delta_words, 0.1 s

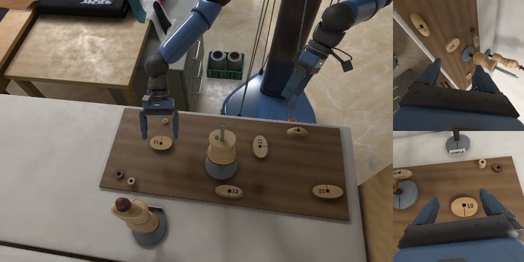R -174 807 429, -3 69 -72, -100 -1 3, 94. L 243 687 496, -42 77 -48, -54 -64 -55, 79. Base. Camera 891, -6 88 48, 100 6 0

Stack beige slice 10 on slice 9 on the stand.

R left 8 down 15 away 3 tipnear 1 cw 4 tipright 1 L near 1
